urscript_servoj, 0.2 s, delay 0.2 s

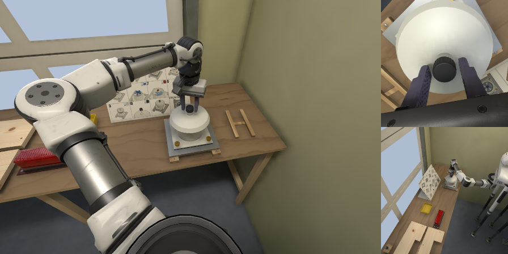R joints -45 108 89 99 -107 -88 -35, 750 -49 183, 1 0 -100, 32 95 0, 41. Torso joints 664. Base. Camera 250 -7 606, 68 -6 -73, -9 -100 0
servoj([-0.7939, 1.8769, 1.5466, 1.7256, -1.8674, -1.5411, -0.6078])
rq_move(160)
set_torso([0.664])
set_base([0.000, 0.000, 0.0000])

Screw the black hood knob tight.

servoj([-0.7939, 1.8866, 1.5533, 1.7247, -1.8785, -1.5349, -1.2055])
rq_move(195)
set_base([0.000, 0.000, 0.0001])
